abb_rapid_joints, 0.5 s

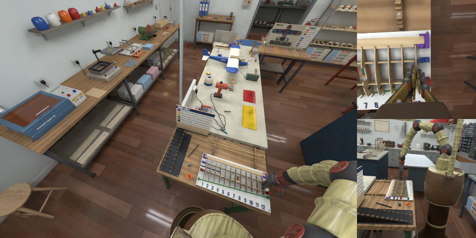R joints 18 31 43 85 0 21 -34, 536 -166 48, 0 0 -100, 27 -96 0, 2. Torso joints 415. Base. Camera 40 233 1041, 51 36 -78, 58 -82 0
MoveAbsJ [18.4,31.0,43.3,84.8,0.4,20.8,-34.2], vmax, fine, tool0;
g_MoveTo 2.1;
Set_torso [415.3];
Set_base [0.0,0.0,0.0];

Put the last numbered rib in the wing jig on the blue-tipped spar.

MoveAbsJ [18.3,31.3,43.2,84.5,0.6,20.9,-34.4], vmax, fine, tool0;
g_MoveTo 13.1;
Set_base [-0.1,-0.1,0.0];
